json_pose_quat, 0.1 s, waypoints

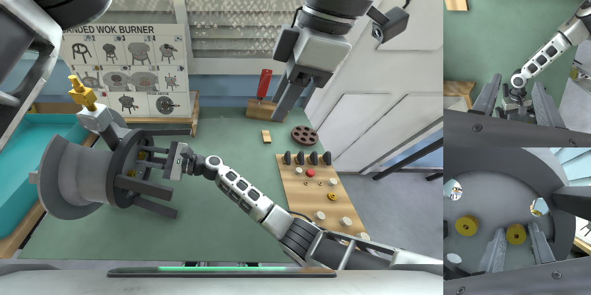R 366 231 137, 9 98 19, 90 -16 41, 32. L 350 -108 325, 3 13 -99, -98 22 0, 44. Base. Head 0 52. Camera 115 0 497, 62 0 -79, 0 -100 0
{"right": {"position": [0.366, 0.231, 0.137], "rotation": [0.384, -0.367, -0.521, -0.668], "gripper": 0.032}, "left": {"position": [0.350, -0.108, 0.325], "rotation": [0.052, -0.623, 0.779, 0.041], "gripper": 0.044}, "base": [0.000, 0.000, 0.000], "head": [0.000, 0.908]}

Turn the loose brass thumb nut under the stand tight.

{"right": {"position": [0.366, 0.231, 0.138], "rotation": [0.210, -0.224, -0.596, -0.742]}, "left": {"rotation": [0.052, -0.626, 0.777, 0.042]}, "head": [0.002, 0.906]}
